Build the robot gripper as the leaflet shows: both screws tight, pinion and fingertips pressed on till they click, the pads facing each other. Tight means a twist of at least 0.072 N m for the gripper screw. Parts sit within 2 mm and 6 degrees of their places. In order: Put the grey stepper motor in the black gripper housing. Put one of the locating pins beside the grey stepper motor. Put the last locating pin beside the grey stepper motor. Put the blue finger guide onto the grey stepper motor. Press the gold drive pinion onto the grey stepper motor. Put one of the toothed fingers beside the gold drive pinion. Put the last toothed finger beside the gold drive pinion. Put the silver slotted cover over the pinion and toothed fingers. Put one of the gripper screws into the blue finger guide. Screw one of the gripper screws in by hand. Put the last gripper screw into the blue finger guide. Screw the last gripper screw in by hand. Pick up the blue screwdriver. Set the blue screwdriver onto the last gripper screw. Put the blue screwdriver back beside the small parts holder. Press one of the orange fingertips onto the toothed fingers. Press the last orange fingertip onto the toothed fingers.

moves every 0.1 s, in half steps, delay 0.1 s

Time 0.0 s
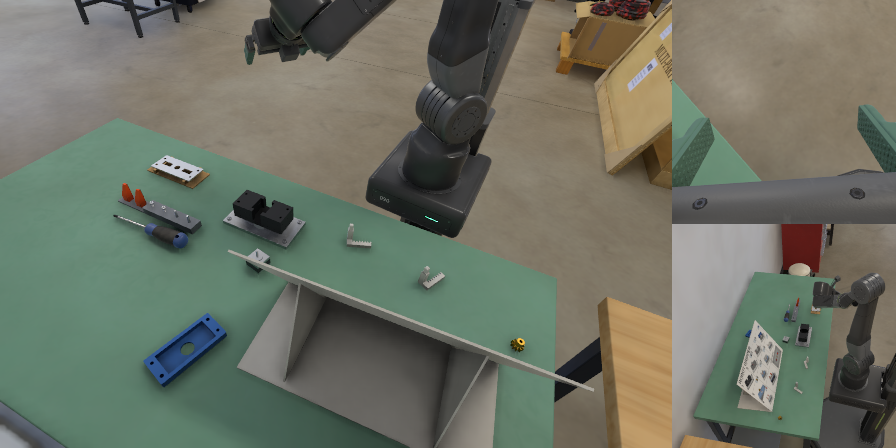C546 R476578453473565571591493542110e563487432

hold
R501500498 B500496500
B500487501
R499500502 B501473503
B502460505
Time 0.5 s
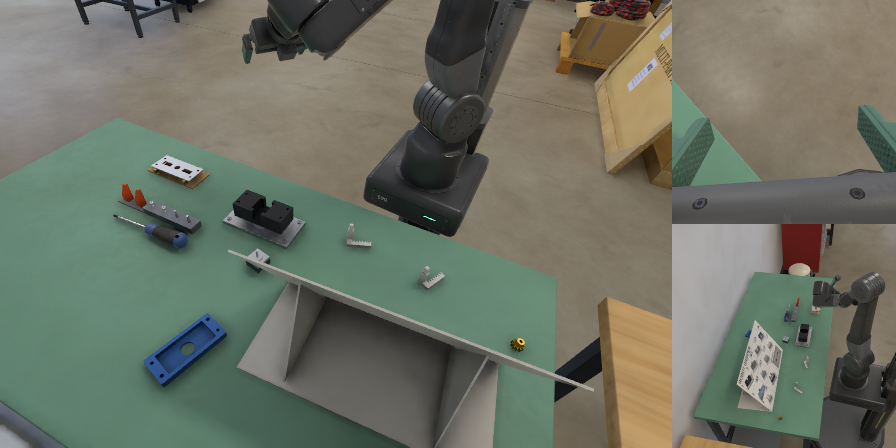C546 R472577455472565571591493542110e558487435

B502450505
B502443506
B502439506
B502437507
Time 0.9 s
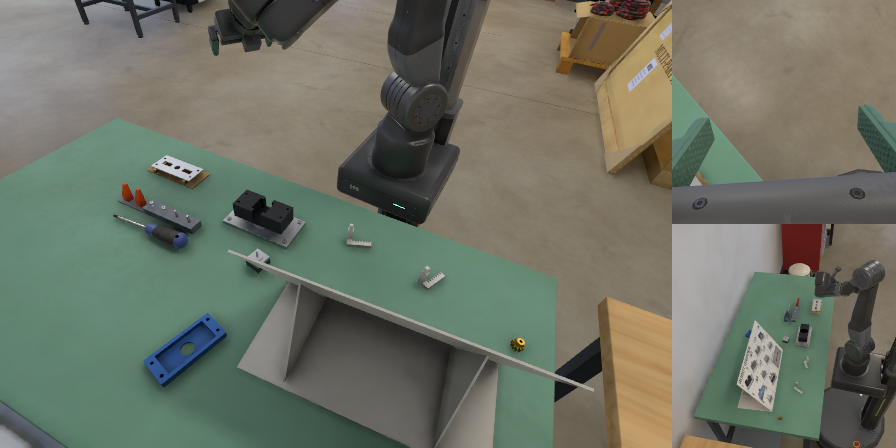C546 R450578465471565570590493544110e537487445

B502439506
B502445506
B502453505
B502463504
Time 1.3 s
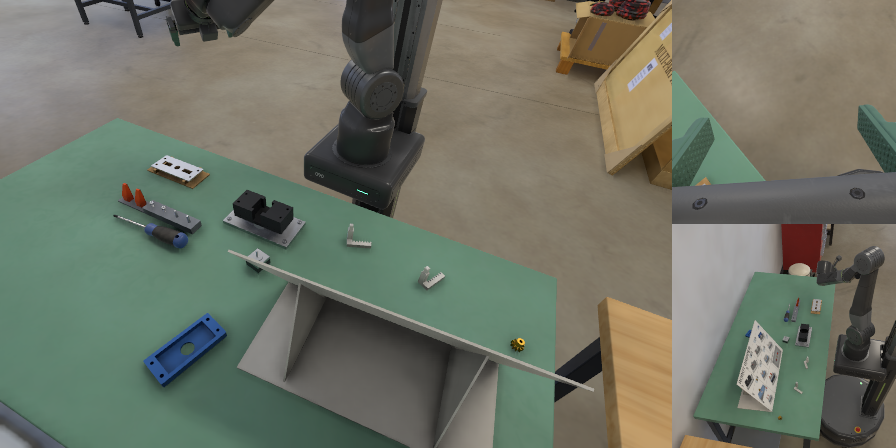C546 R427578474470565569589493545110e516487456

B501475503
B500488501
hold
hold
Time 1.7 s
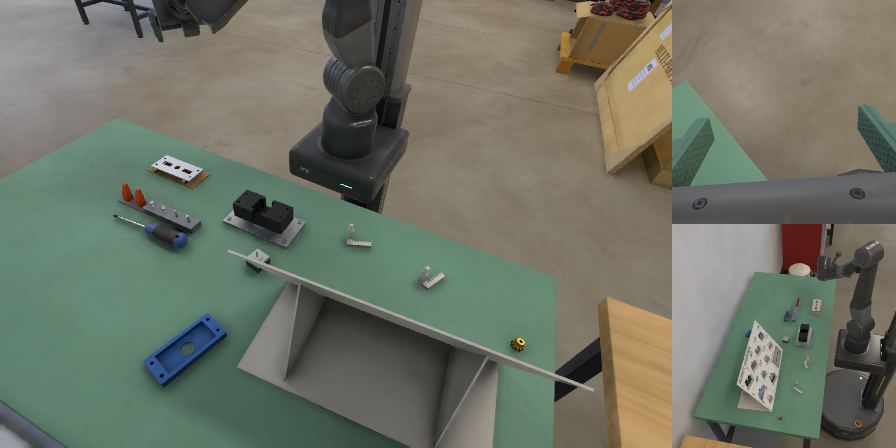C546 R422578476470565569589493545110e510487459

hold
hold
hold
hold
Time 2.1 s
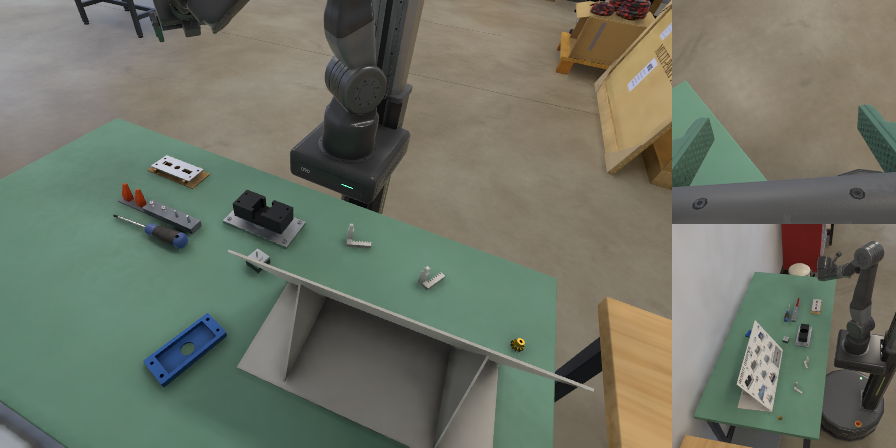C546 R422578476470565569589493545110e510487459

R505508494497504500460
R509520484493508502460
R517530463484518505460
R529534444474528508500
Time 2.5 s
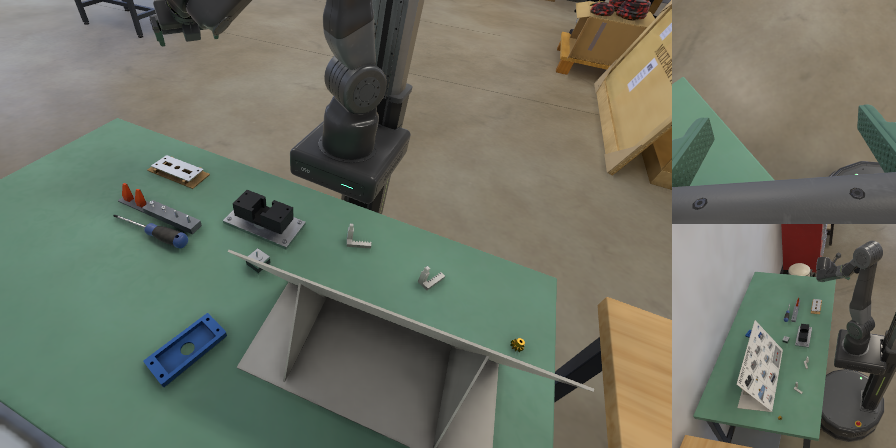C546 R424582472473569567592498539110e508487457

R536538427467538508500
R542540416465548507500
R543540408464554506500
R544538406465556504500
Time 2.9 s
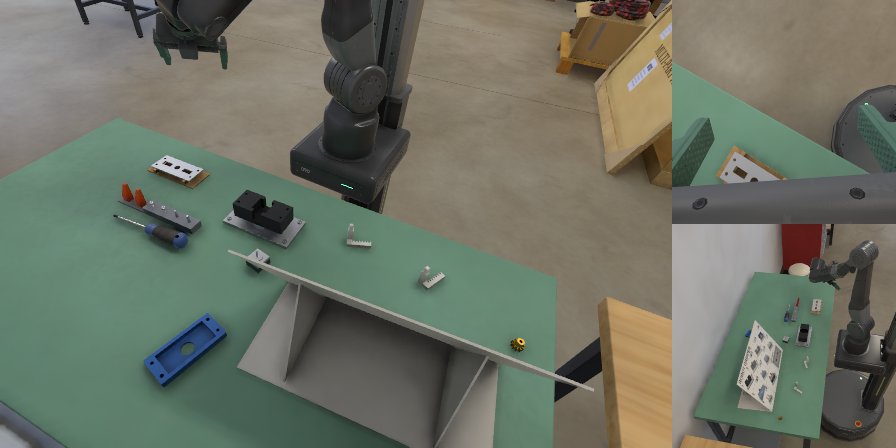C546 R432590455489583555599510506091e506488453

R546536407469558502460
R546536407471558499460
R546536407474560495469
R543536408478562493500
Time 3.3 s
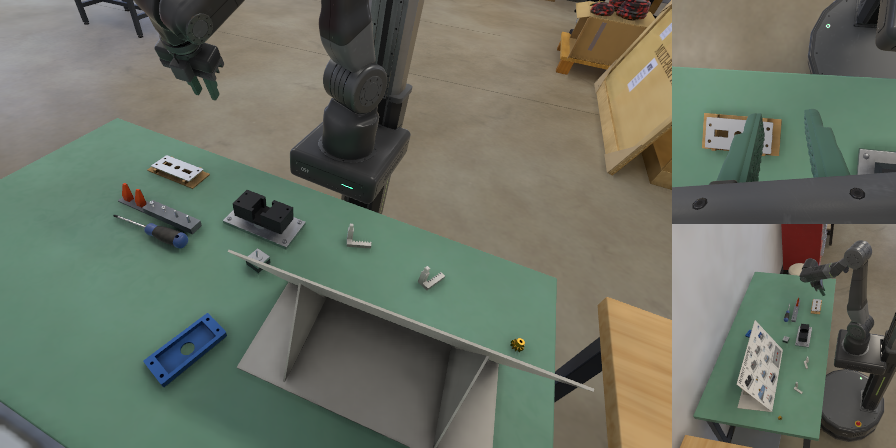C546 R441598435508592537592507462020e502489448

R543536408481562489500
R546536407483562485500
R546536407487564483500
R545536409491564481500
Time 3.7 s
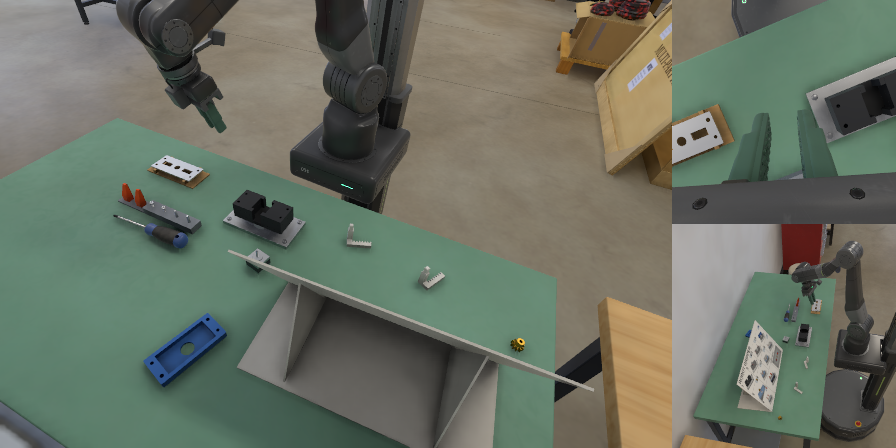C546 R450606415530594518565494424020e495492440

R545536409494562478500
R543536408496560475500
R543538408500560473500
R545542409503558470500
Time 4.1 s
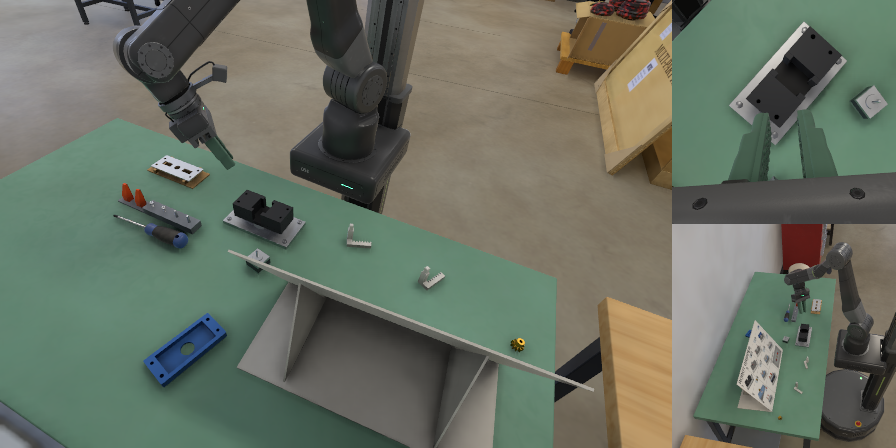C546 R460615395550587499524485404020e487498430

R545544409505556466500
R544546410508554466500
R540548415510550466500
R536548424509542467500
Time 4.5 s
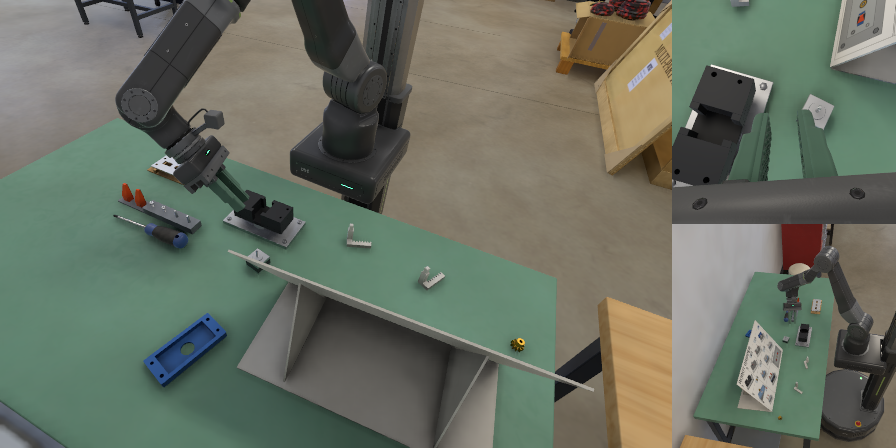C546 R469625375566573481482491402020e478507418

R528548441507532473500
R520542460505522479500
R513532479504512488500
R506522492501506496500
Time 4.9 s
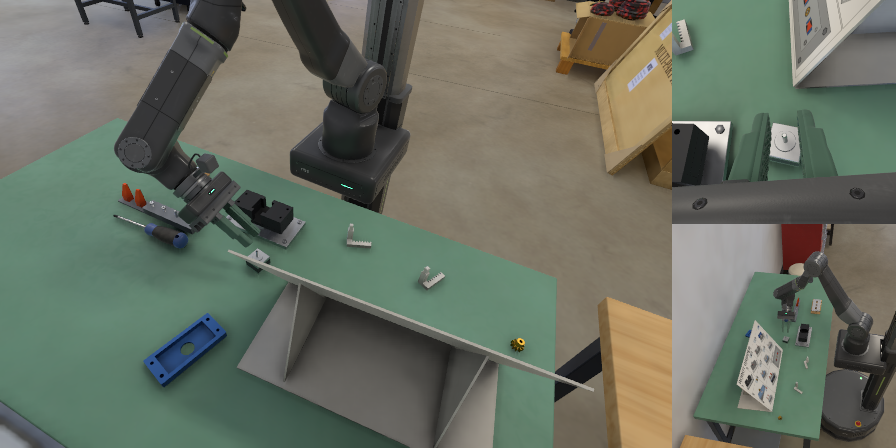C546 R473634365573563473465501407020e471516409

R502510497
hold
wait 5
R503498502
hold
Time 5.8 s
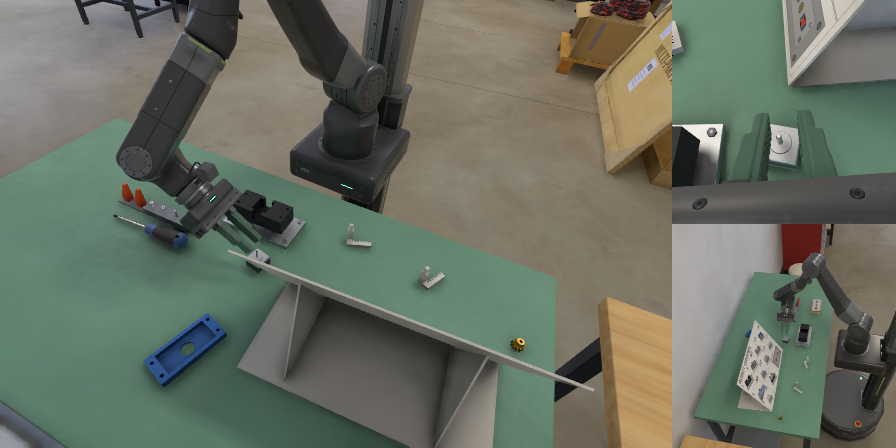C546 R473635365572563472464500407020e470517409

R503498502
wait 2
R503502502
R505506504
R509512504
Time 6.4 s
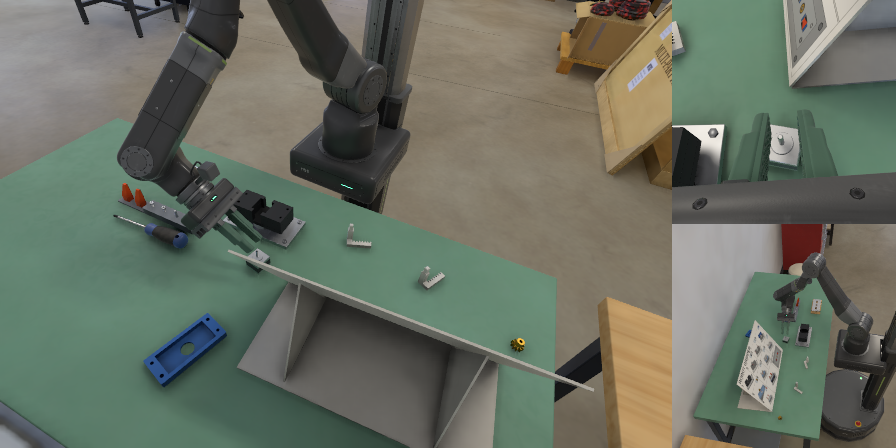C546 R474636365572563472464500407020e470517409

R511518505
R508522503
R503524502
R503520502
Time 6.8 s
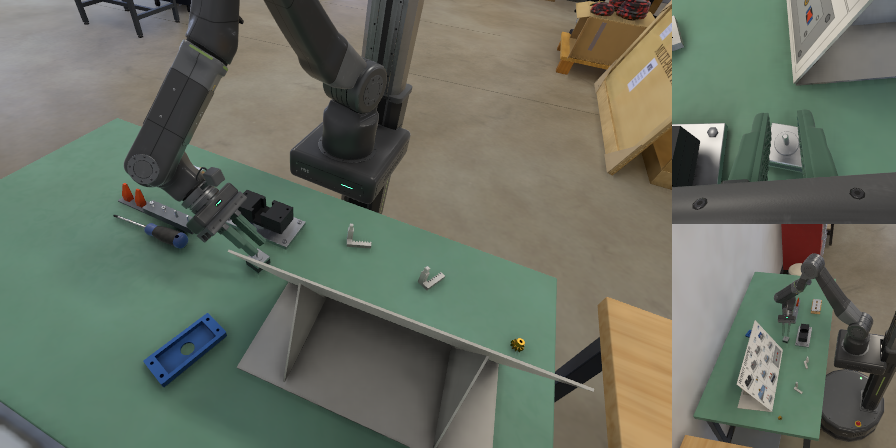C546 R475640366572563472464500407020e469520406

R503516502501500498500
R502510501
hold
R502500501
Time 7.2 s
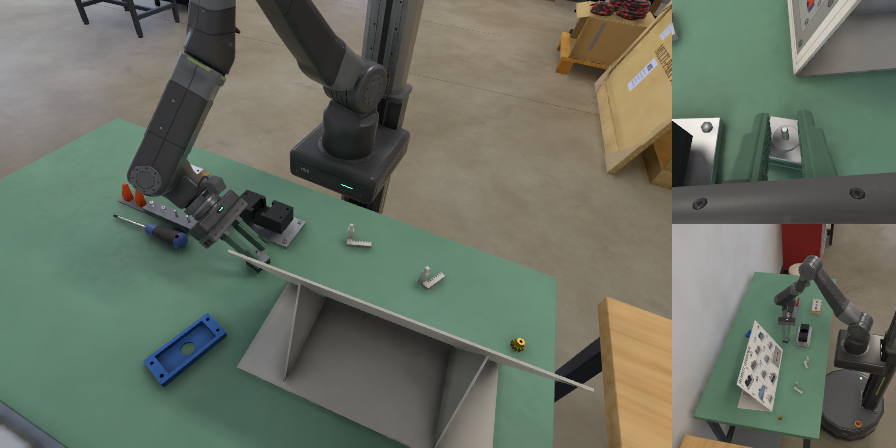C546 R475643366573562472464501407020e468522405

R502500501499500502480
hold
hold
hold
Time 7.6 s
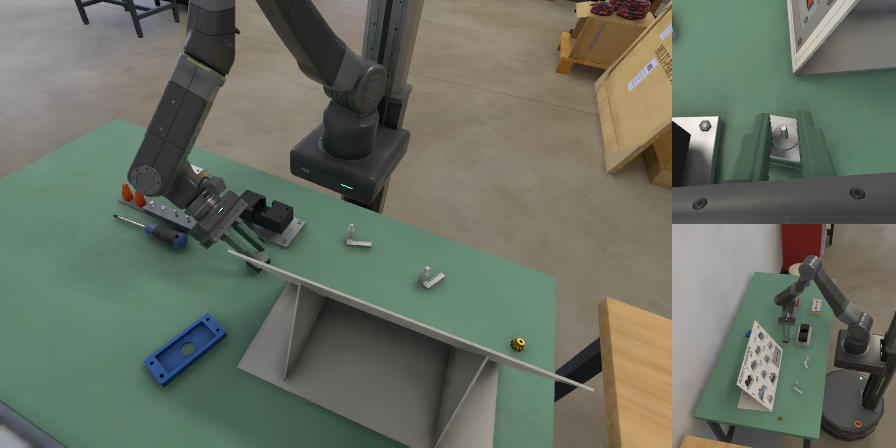C546 R475643366573563472464500407004e468522405

hold
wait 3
R502490501
R502478504
R502458507503506502500
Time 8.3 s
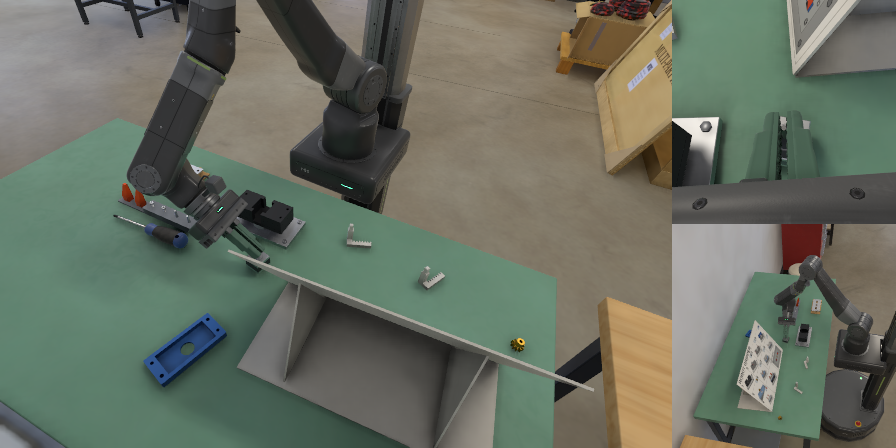C546 R475641366572563472464500407004e469520406

R501442513506516505500
R499436524509530512500
R498440536514544515500
R496450542514552515500
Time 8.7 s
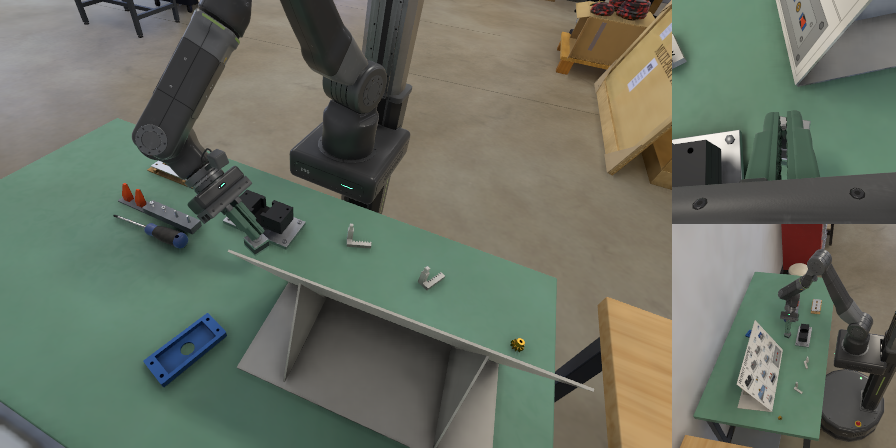C546 R475629371560570462444503417004e479506419

R496464542509554514500
R496474542506556512500
R496480542503558510500
R495486544498558506500
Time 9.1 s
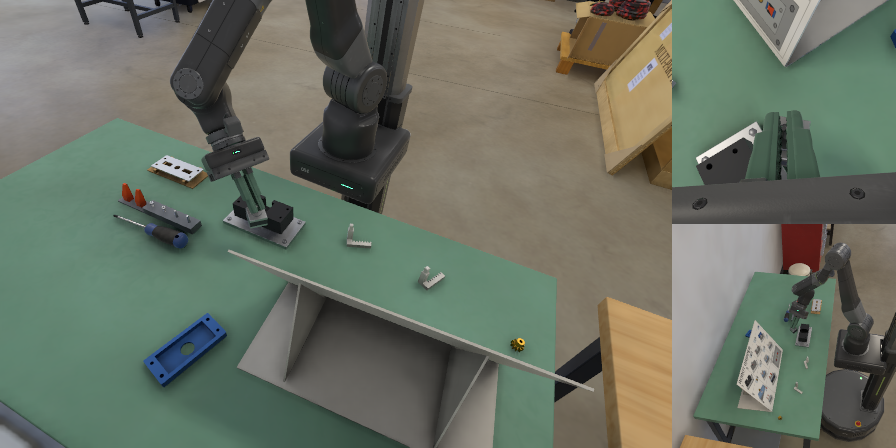C546 R474623380534577446415501448004e491495435

R498492543495556504500
R496496542492556501500
R496500542487554501500
R499504539484548498500
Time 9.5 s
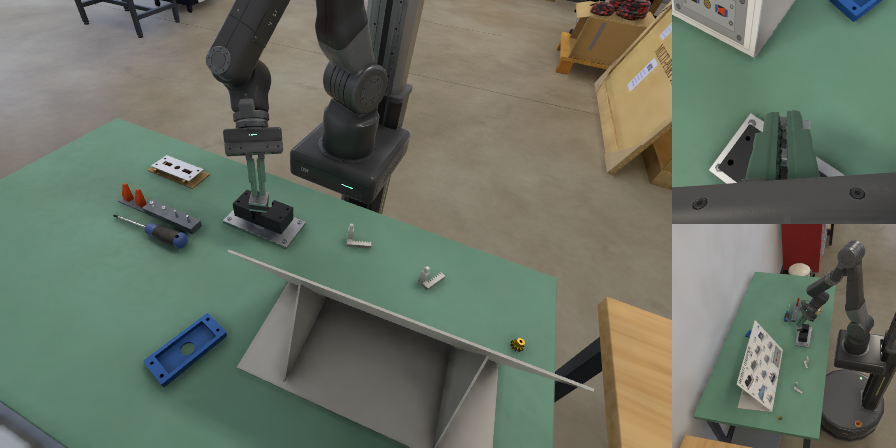C546 R473622389507573432401497488004e497491446

R498506533482542497500
R497510525485534497500
R497512520487524498500
R499514512490514497500
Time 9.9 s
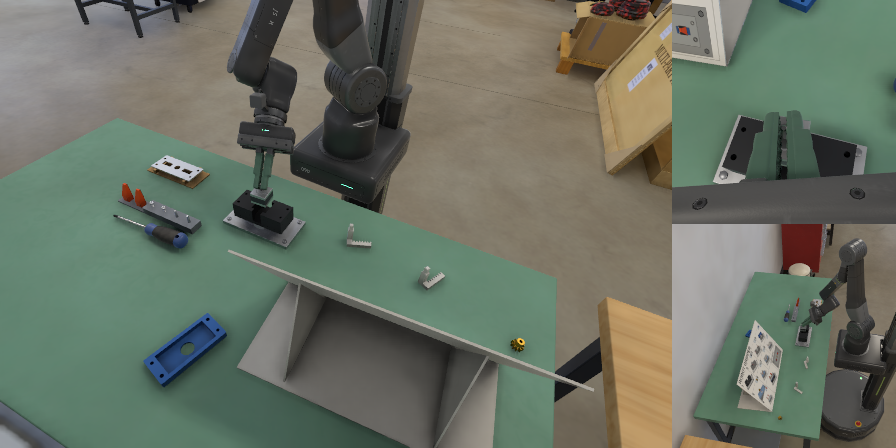C546 R472624395489565425401499514004e489493448

R500512507494508498500
R500508503497504500500
hold
hold
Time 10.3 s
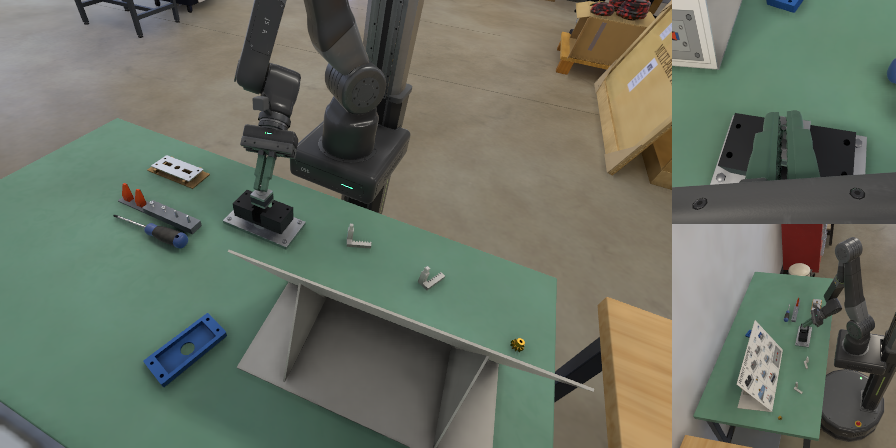C546 R472626396486563423402500518004e482495447

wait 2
R503500500
R501506498
R501510498500498500500
R500510500
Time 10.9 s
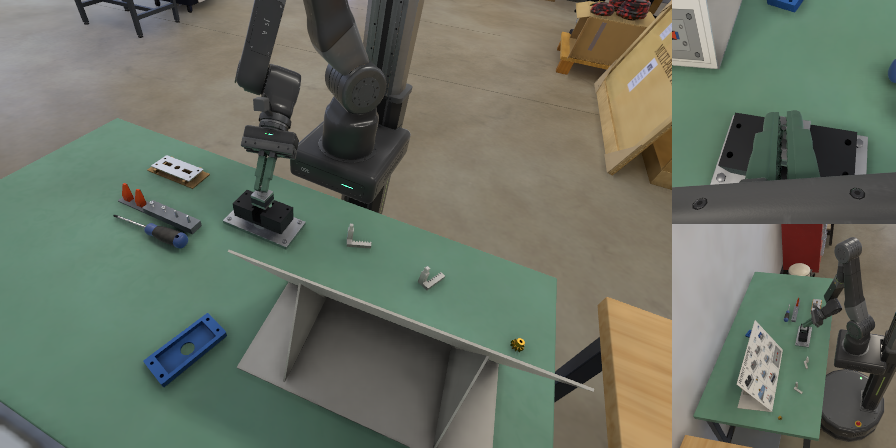C546 R472627396487563424402500517004e480496446

R502508501
R502508501
R502510501
R502510501
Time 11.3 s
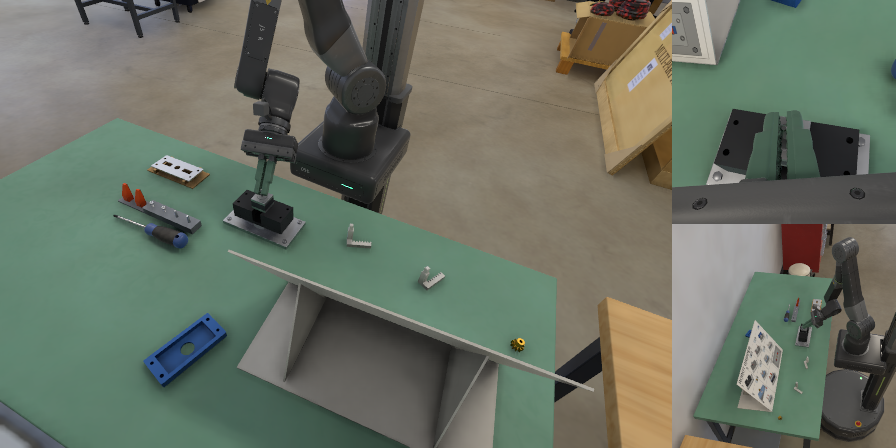C546 R472630396487563423401500517004e475499445

R503510500
R503510500
R502510501
R502508501
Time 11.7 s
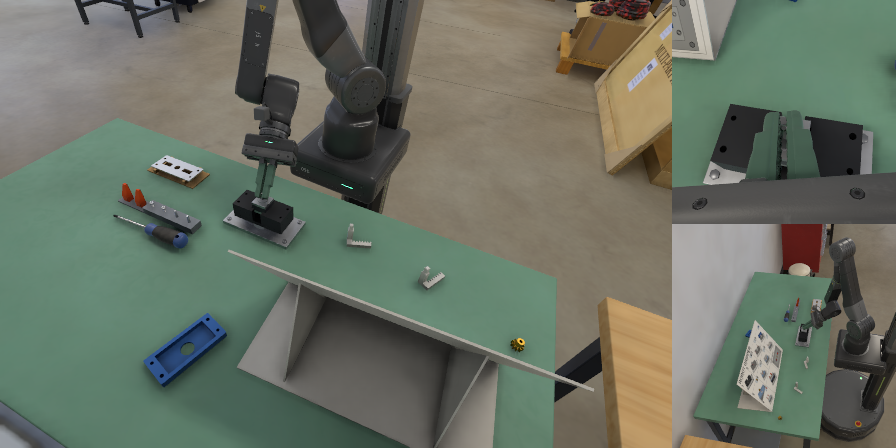C546 R472632396487563423401500517004e471501443

R502510501
R502510501
R502510501
R503508500
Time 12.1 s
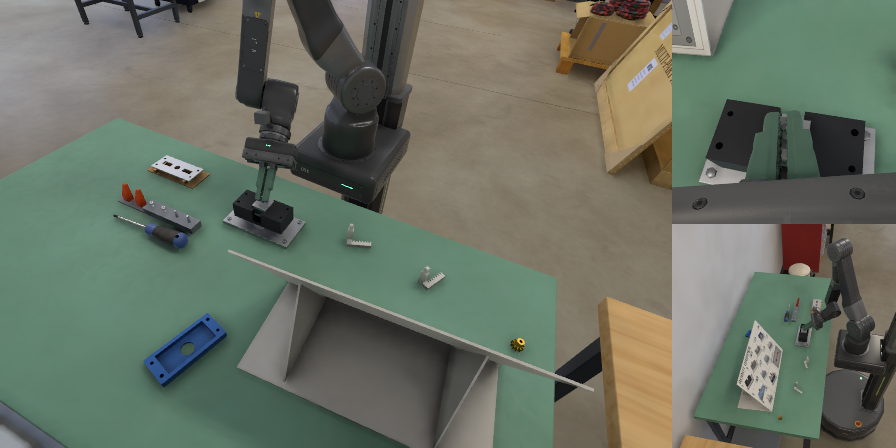C546 R472634396487563423401500517004e466504442

R503506500
hold
R502500501
hold
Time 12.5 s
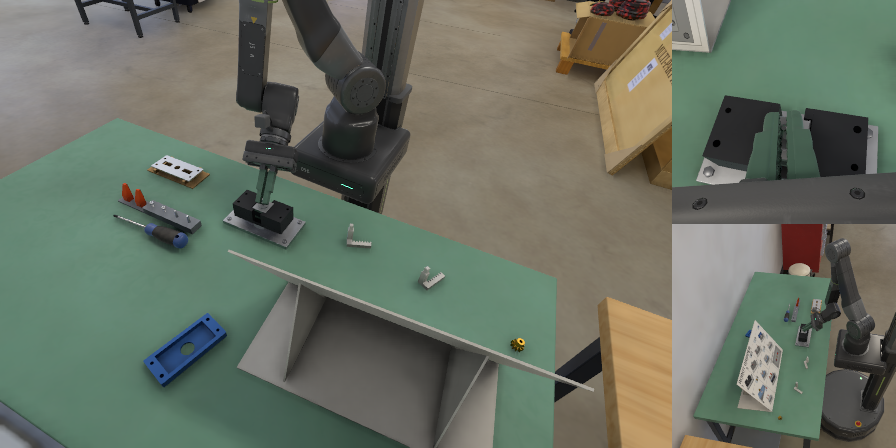C546 R472636396487563423401500517004e464506442

hold
R500500500500500500516
hold
hold
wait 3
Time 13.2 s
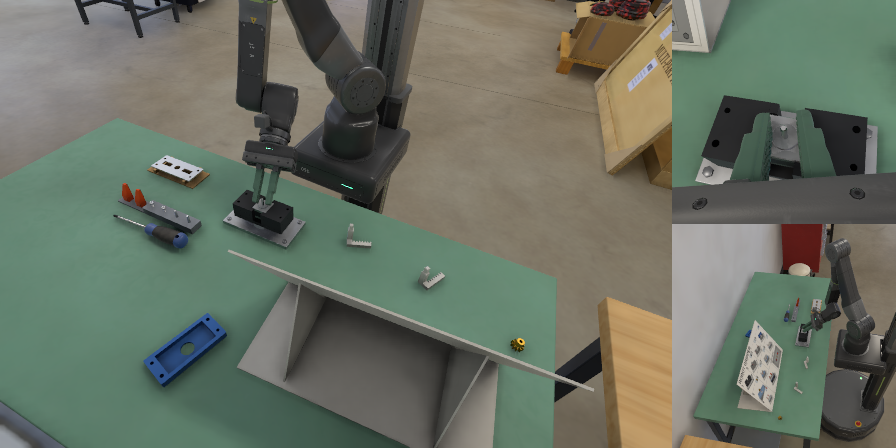C546 R472636396487563423401500517020e464506442

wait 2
R503490500
R500478500
R490462500500502500500
R470454500500504500500
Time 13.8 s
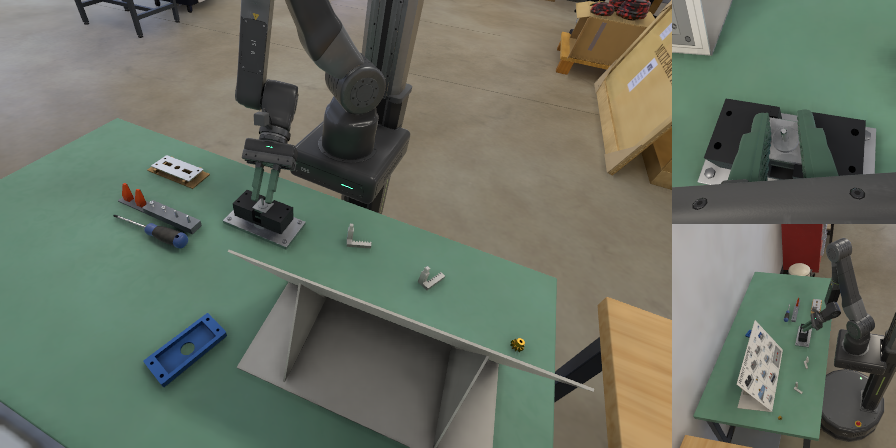C546 R471633396487563423401500517020e473500444

R440460498499506502500
R409472495499508502500
R393488493500510500500
R388500494500512500500
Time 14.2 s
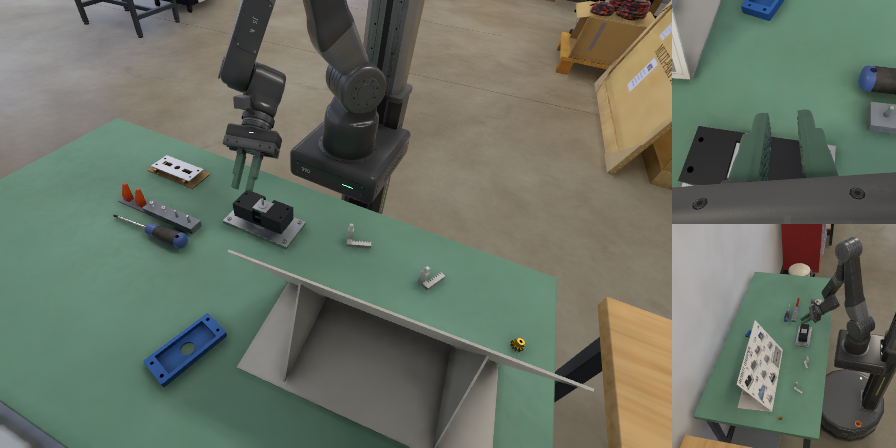C546 R456625395483562424402500522020e480496448

R390512494500512500500
R395522495499510502500
R408532497499510502500
R427540498499508502500
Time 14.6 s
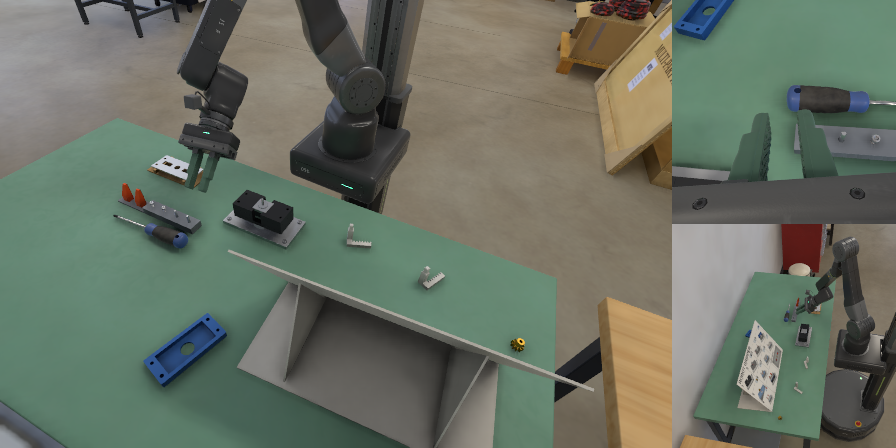C546 R433629394478562425404500529020e468502447

R451544499500506500500
R471542499
R488532499
R497520500500502503500
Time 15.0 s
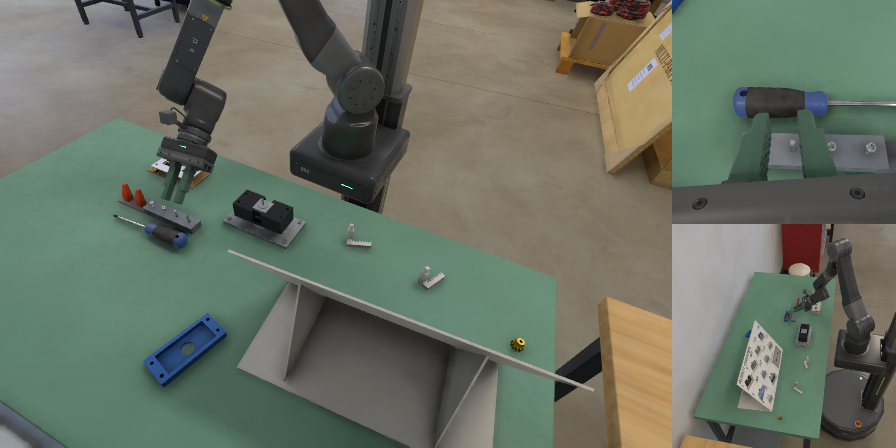C546 R423638394475562425405501532020e457510445

R502508501
hold
hold
hold
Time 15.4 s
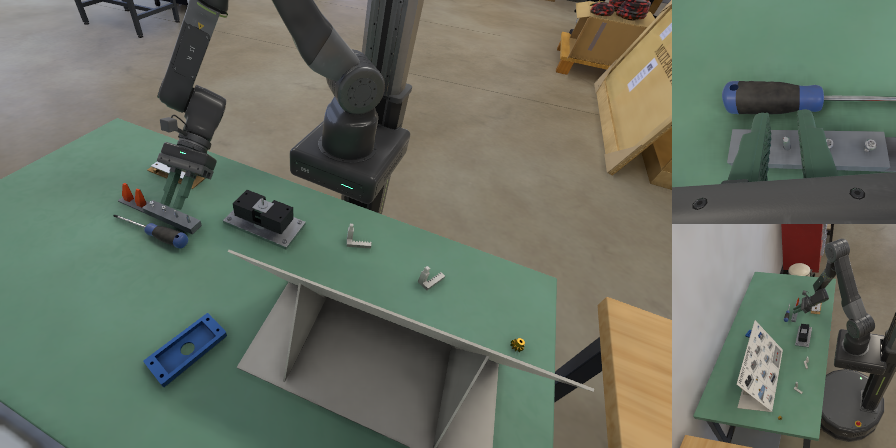C546 R423640394474562426406500533020e456511445

hold
R503502500
R503508500
R502516501
R502520501
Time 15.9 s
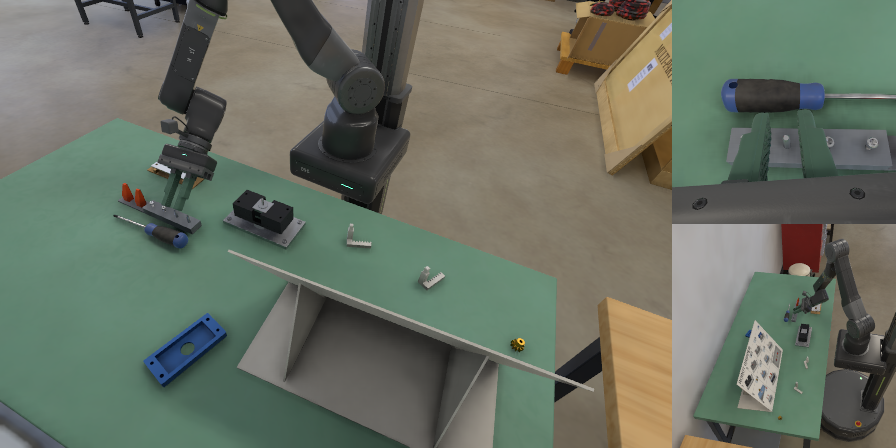C546 R423642394474562426406500533020e454512445

R503520500
R503516500
R503510500
R503506500
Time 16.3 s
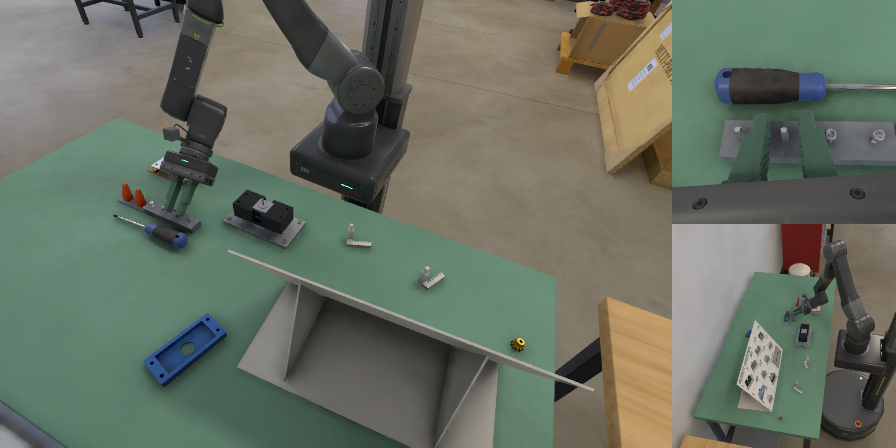C546 R423646394474562426406500533020e450516444

hold
R502500501
R502500501500500500480
hold
hold
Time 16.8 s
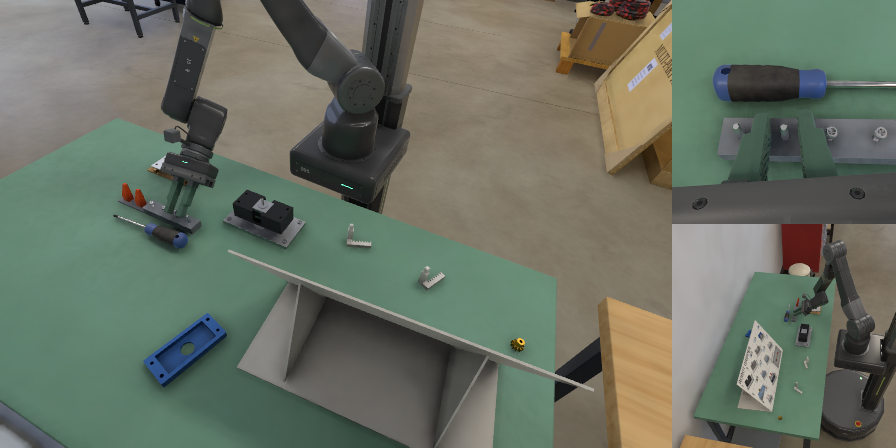C546 R423646394474562426406500533016e450516444

hold
hold
hold
R503488500
R503478500
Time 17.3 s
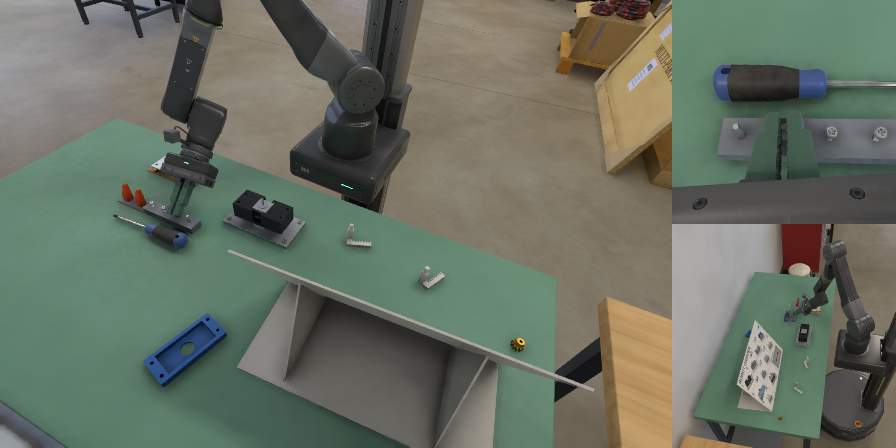C546 R423645394474562426406500533004e450516444

R507460500500498500500
R516446502
R542438506500494500500
R570440509500488500500
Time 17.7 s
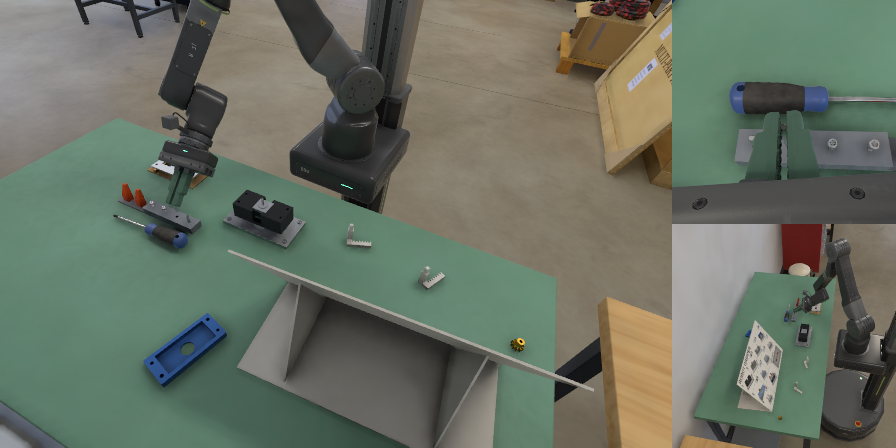C546 R427635394476562425405500531004e461507446

R589454511500484500500
R599470511500484500500
R594486510500484500500
R583496509500486500500
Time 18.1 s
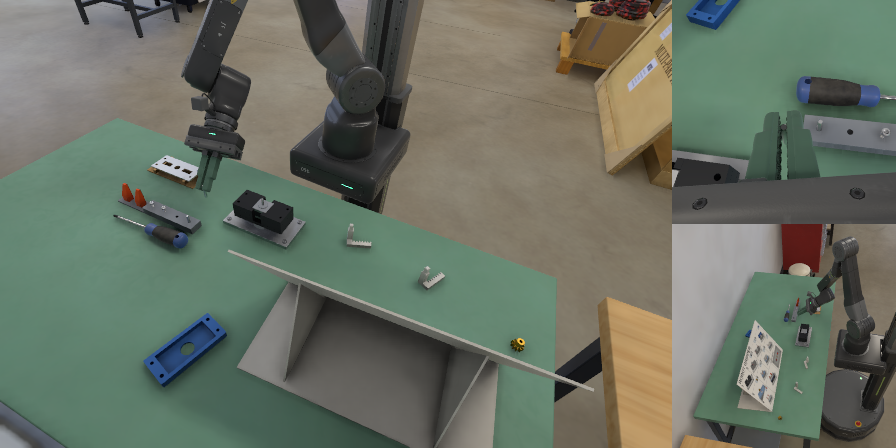C546 R446628396484562423402500520004e473499448

R566504509500488500500
R551508505500490500500
R534510505
R519510501498496499500
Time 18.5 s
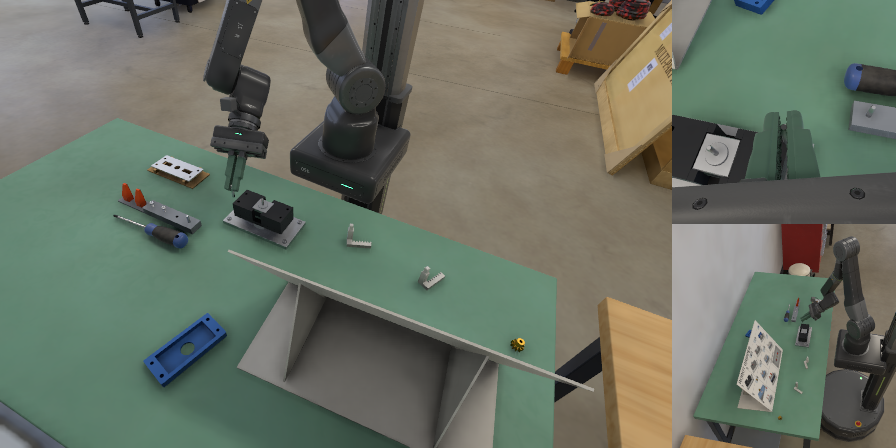C546 R457629398489562422401500513004e473499448

hold
hold
hold
hold
hold
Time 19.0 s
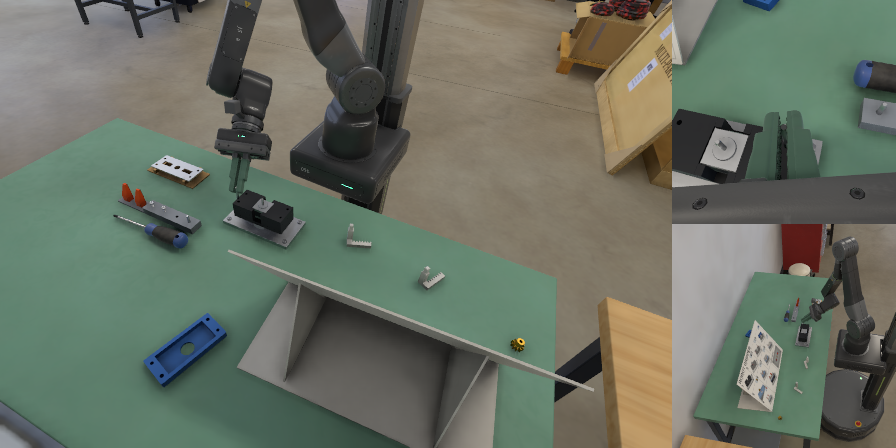C546 R458630398491561422401500512004e472500448

hold
hold
R503500500
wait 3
R500502500
R500506500
R502508501
R503508500
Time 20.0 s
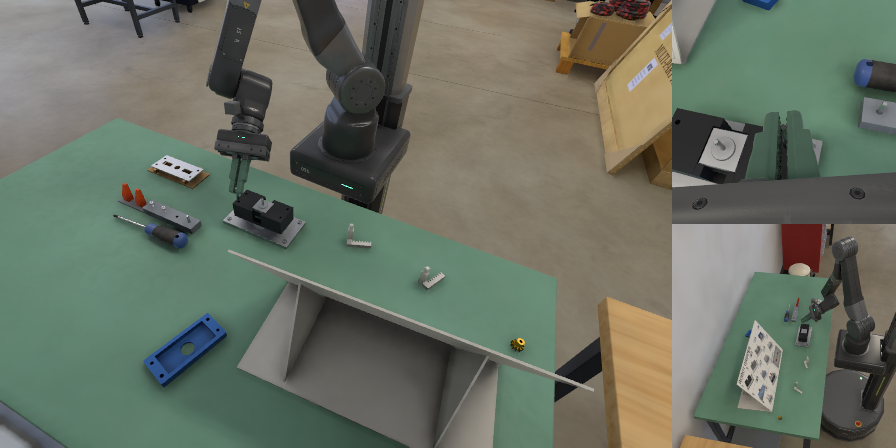C546 R458631398490561422401500512004e470501448

R503508500
R503508500
R502508501
R501510498
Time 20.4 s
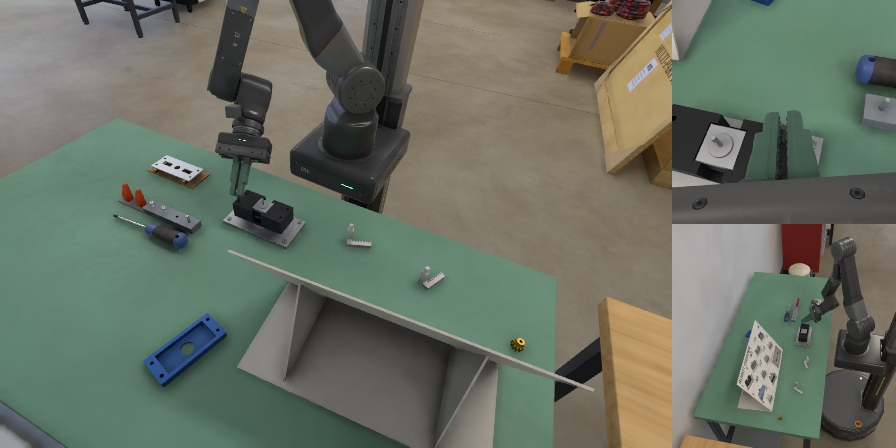C546 R458633398490561422401500512004e467503447

R501510498
R503508500
R503506500
hold
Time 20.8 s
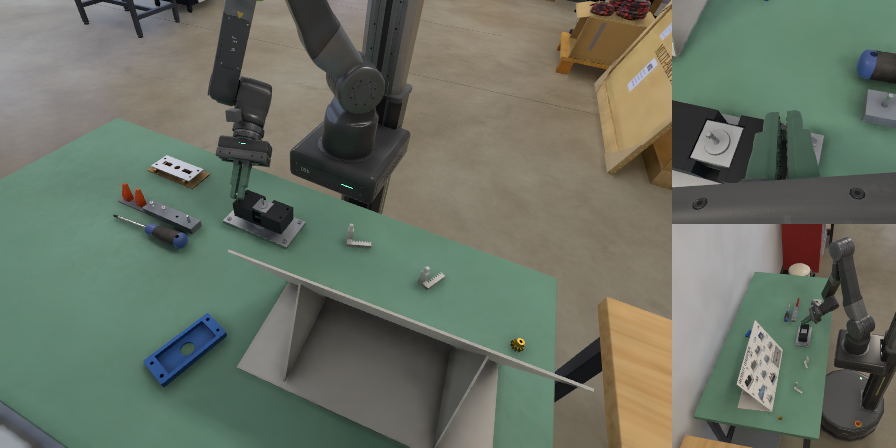C546 R458635398490561422401500512004e464505446

hold
R503500500500500500516
hold
hold
hold
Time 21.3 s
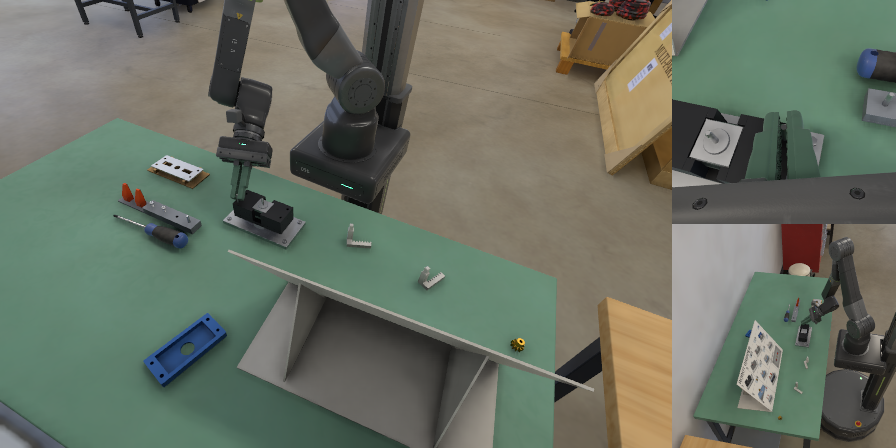C546 R458635398490561422401500512019e464505446

hold
hold
R500488500
R498476499
R486460495502500501500
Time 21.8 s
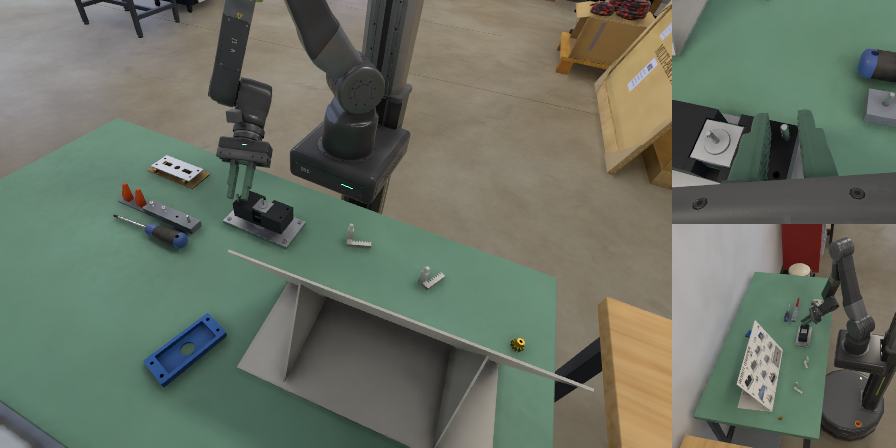C546 R458634398491561422401500512020e467502447

R466452490
R433468480
R409494472
R404522472503500500500
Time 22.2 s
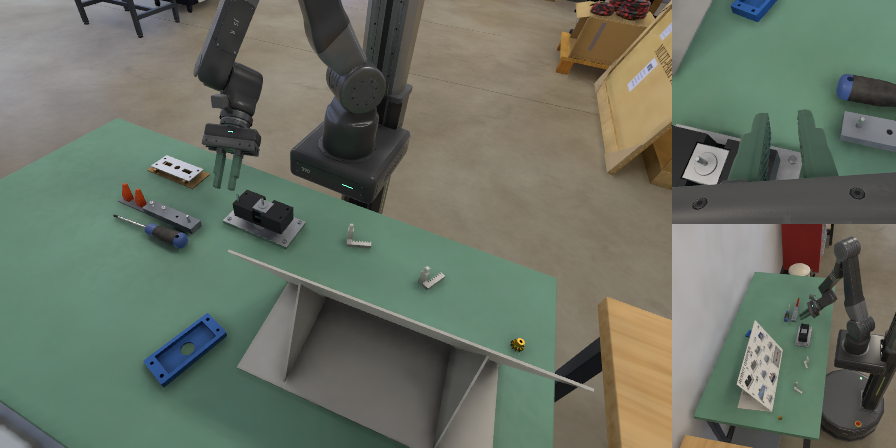C546 R447627394490562422401500512020e473499447

R419540475
R447548484
R470548493
R488536499
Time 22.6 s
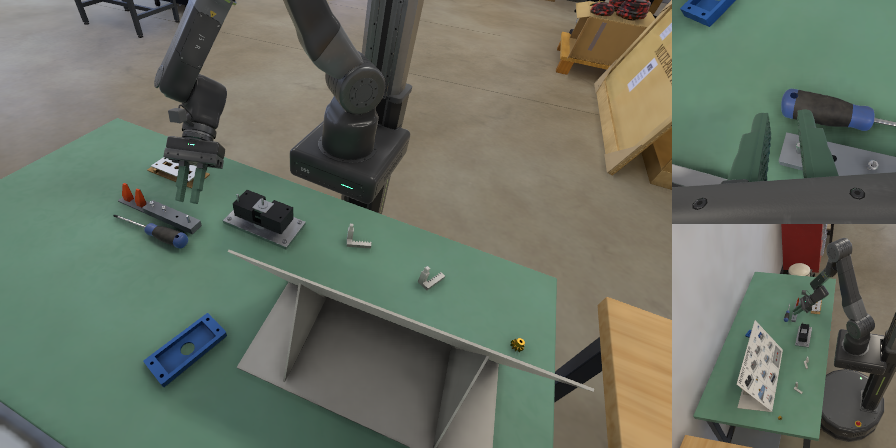C546 R432635390491563423401500512020e460508442

R498522499
R503510500
hold
hold
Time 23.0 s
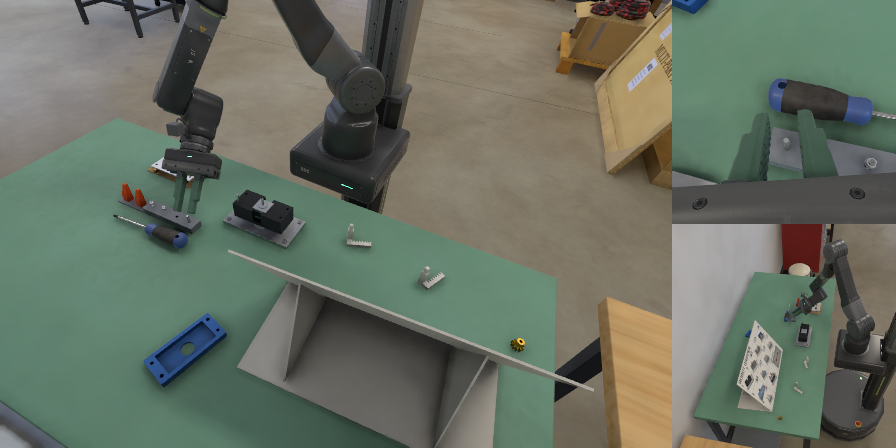C546 R431640390491563423401500512020e457511442

hold
hold
R503502500
R503508500
R502516501
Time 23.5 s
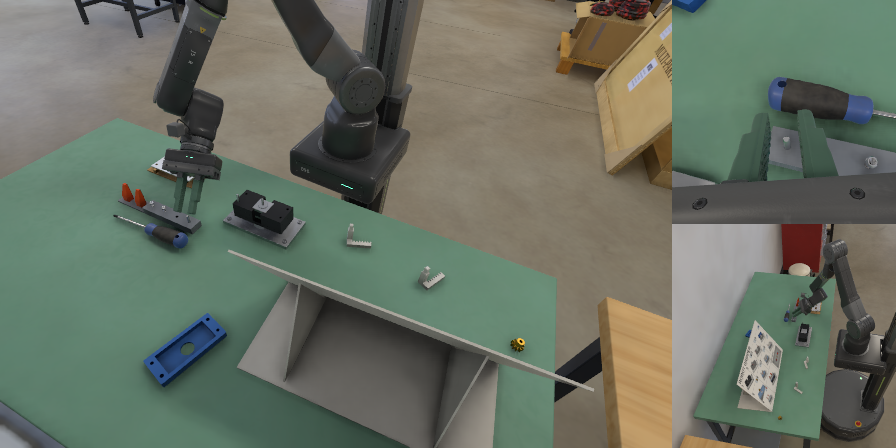C546 R431641390490563423401500512020e456511441

R502520501
R503520500
R503518500
R502512501
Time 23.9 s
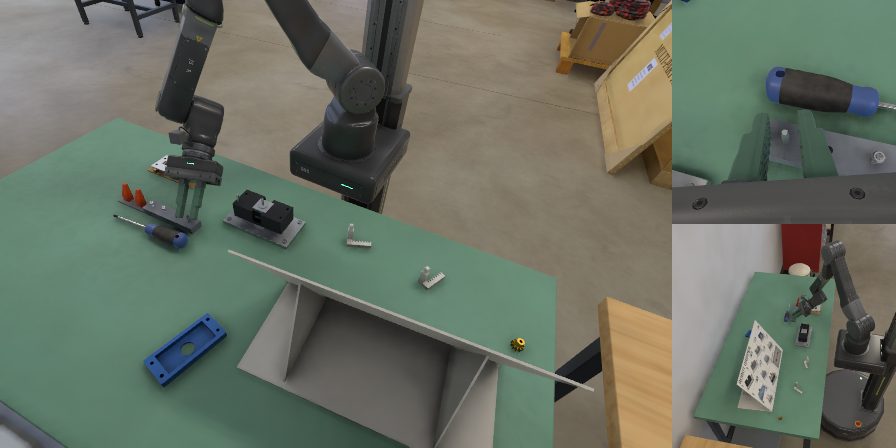C546 R431645390490563423401500512020e452515441

R502506501
hold
hold
R503498500500500500480
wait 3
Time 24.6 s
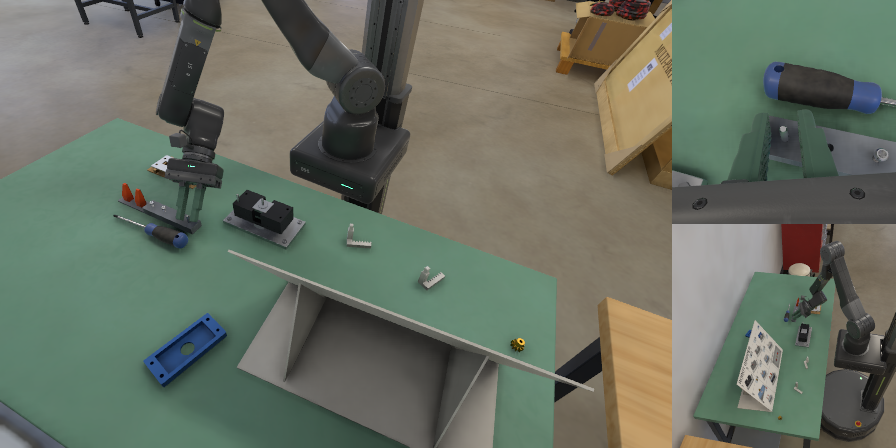C546 R431646390491563423401500512020e451516440

hold
hold
hold
hold
